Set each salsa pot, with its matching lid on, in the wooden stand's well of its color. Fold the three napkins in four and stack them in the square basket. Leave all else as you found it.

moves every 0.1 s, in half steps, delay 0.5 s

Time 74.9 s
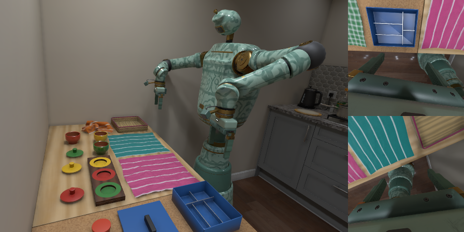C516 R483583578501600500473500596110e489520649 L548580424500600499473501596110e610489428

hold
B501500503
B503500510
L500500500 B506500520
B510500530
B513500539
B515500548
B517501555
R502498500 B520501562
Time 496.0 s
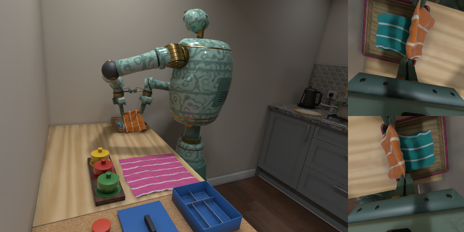C516 R452604602478597498453491588003e521556648 L422605586515597517548508413002e425526509

R485518530509500506500 L485518530509498506500
R487518530509502506500 L487518528507498505500e503510521
R487518530507502505500 L487518528507498505500e503510521
R487518530507500505500 L485520528509500506500e507514519
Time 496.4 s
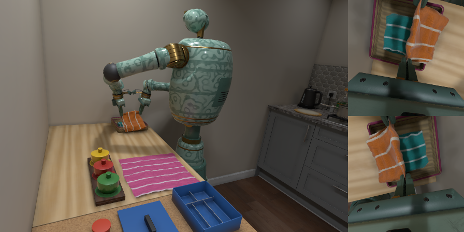C516 R449608608475597502454487588003e522555649 L420608592512597521549513414002e426529514

R487520528507500505500 L485522528509500506500
R488522524507500505500 L488524526509498506500
R488526522508502503500 L490524525508498503500
R488524524508502503500 L490524525508498503500
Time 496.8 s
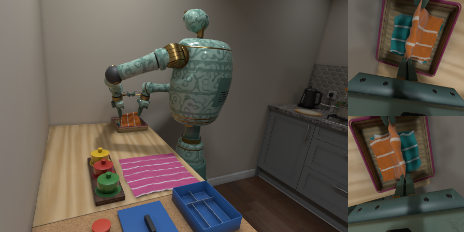C516 R446613616472596509456479587003e522555650 L416613599509596528548520415002e426532519

R490524521508500503500 L489524520507498505500
R493524515506500503500 L491524515
R496518510 L496518510504500503500
R497512506502500502500 L499512506
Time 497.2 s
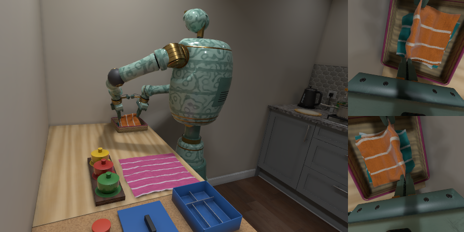C516 R443618622469594514457473586003e522555650 L413618605505594534548527417002e428535524

L499506504
hold
hold
hold
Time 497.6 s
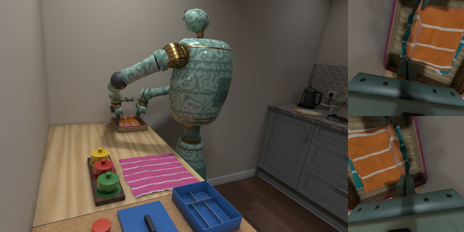C516 R441623626467593518458468585003e521555648 L411623610503593537548531418002e431540528

hold
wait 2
R502504502 L500502500502500500500
R500508502 L500506500
R500510502502500502500 L500508500502498500500
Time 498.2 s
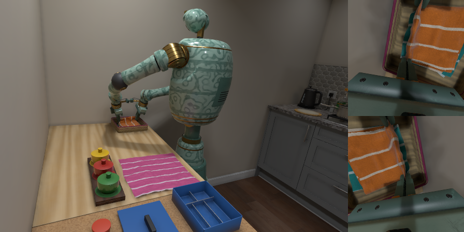C516 R440624626467592519458468585003e521555648 L410625610502592538548532418002e432541529

R500508500 L500508500
R502504500502500500500 L500504500502500500500
hold
hold
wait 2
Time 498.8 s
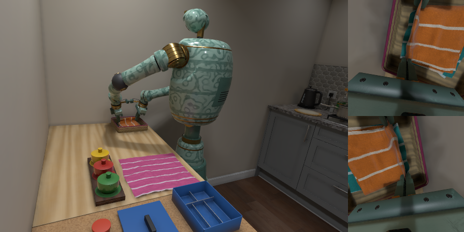C516 R440626627466592519458467585003e521556647 L410625610502592539548533419002e432542529

hold
R500500502500500500504 L500498502500500500510
R499500504500502500507 L499498504500500502508
R497498506 L499500506502500502500
R497498508502500502507 L499500506502500500506
R497498508 L497500506
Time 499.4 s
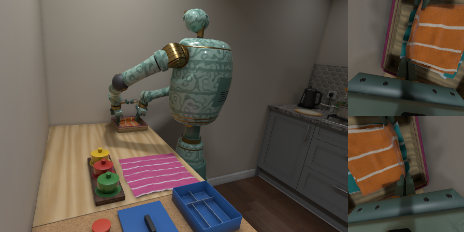C516 R440626627466592520458466584003e521556647 L410626610502592540548534419002e432542529

R497500506502500500505 L497498508502500502507
R497500506 L499498508
R497498506 L499500506
R497498506 L497500506
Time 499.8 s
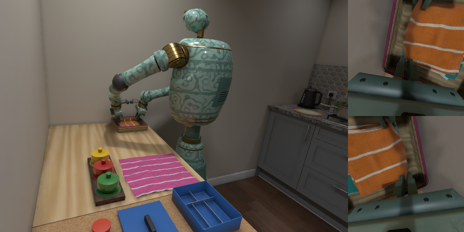C516 R440626628466592520459466585017e521556647 L410626611501592540548535419010e432542530

hold
hold
R500498500500500500503 L500498500500500500503
hold
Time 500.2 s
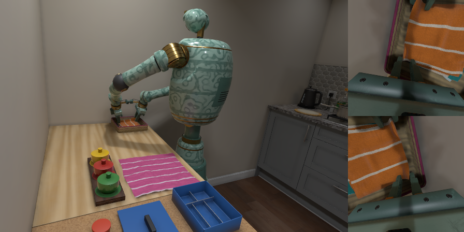C516 R439627629466591521459465584022e521555647 L409626613501591541548536420022e433542531

hold
hold
hold
R502490498502500502497 L502490498
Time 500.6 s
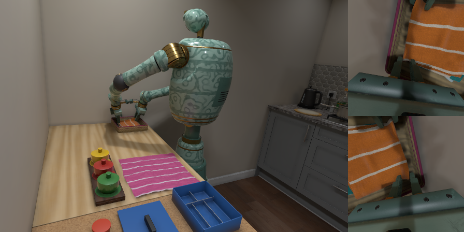C516 R439626630466591521459465584022e521555647 L409627613501591541548536420022e433543532

R502480498 L502480498
R502472498 L500470498
R500466498500500500503 L502464500
R500462498 L502464498
R503462494498500498500 L503464494498500498503
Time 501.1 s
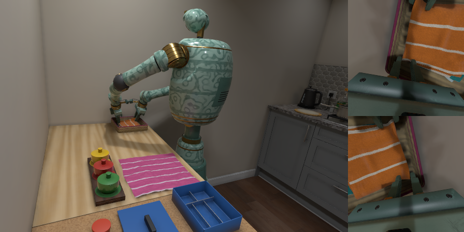C516 R439626630465591521459465584023e520555647 L409626613501591541548536420025e433543532

R508466487494500497500 L508466487494502497500
R511470482491500494505 L511468480491502494500
R512472478491498494500 L512470478491502494500
R510470475491498494503 L512470478491502494505
